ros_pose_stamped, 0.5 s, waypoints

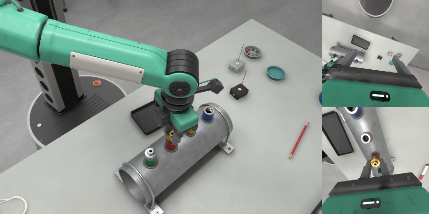R 753 -206 181, 0 0 -100, 94 -34 0, 26. L 494 82 455, 0 0 -100, 0 100 0, 110. Camera 970 -554 789, -37 51 -78, 77 63 4
right_pose: {position: {x: 0.7528, y: -0.2060, z: 0.1807}, orientation: {x: 0.817, y: 0.577, z: -0.003, w: 0.000}}
right_gripper: {position: 0.0262}
left_pose: {position: {x: 0.4943, y: 0.0818, z: 0.4554}, orientation: {x: 0.000, y: -1.000, z: -0.001, w: 0.000}}
left_gripper: {position: 0.1100}

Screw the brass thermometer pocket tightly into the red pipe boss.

right_pose: {position: {x: 0.7531, y: -0.2055, z: 0.1804}, orientation: {x: 0.999, y: 0.053, z: 0.000, w: 0.002}}
right_gripper: {position: 0.0164}
left_pose: {position: {x: 0.4948, y: 0.0821, z: 0.4551}, orientation: {x: 0.000, y: -1.000, z: -0.001, w: 0.000}}
